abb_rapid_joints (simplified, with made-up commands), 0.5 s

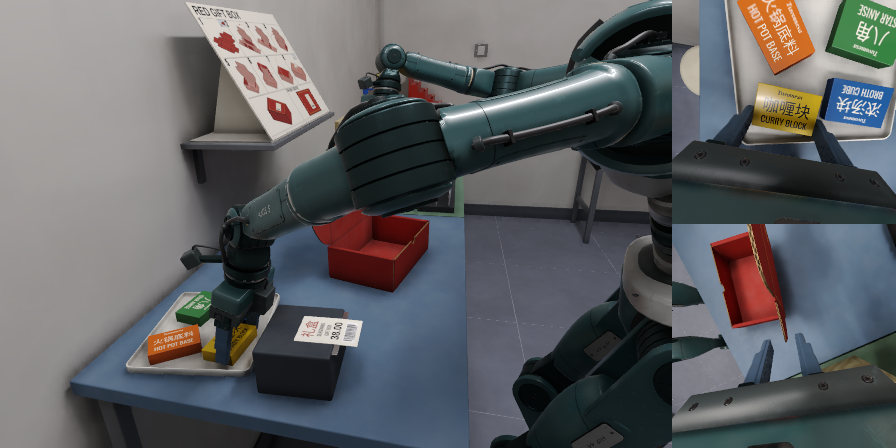R joints 78 26 -63 71 88 -95 -52, 560 -112 225, -3 34 -94, 100 8 -1, 32. L joints 83 59 -111 79 81 -51 40, 529 426 25, 24 7 -97, 25 -97 -1, 80. Torso joints 420. Base. Camera 67 802 453, 53 -76 -38, -83 -55 -4
T_ROB_R: MoveAbsJ [77.5,26.4,-62.5,71.2,88.2,-94.9,-52.0], v10, fine, tool0;
T_ROB_R: g_MoveTo 31.8;
T_ROB_L: MoveAbsJ [82.6,59.0,-110.9,78.8,80.8,-51.4,40.3], v10, fine, tool0;
T_ROB_L: g_MoveTo 79.7;
Set_torso [419.6];
Set_base [0.0,0.0,0.0];

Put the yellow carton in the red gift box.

T_ROB_L: MoveAbsJ [89.3,62.8,-107.7,86.3,80.8,-60.9,40.7], v150, fine, tool0;
T_ROB_L: g_MoveTo 77.0;
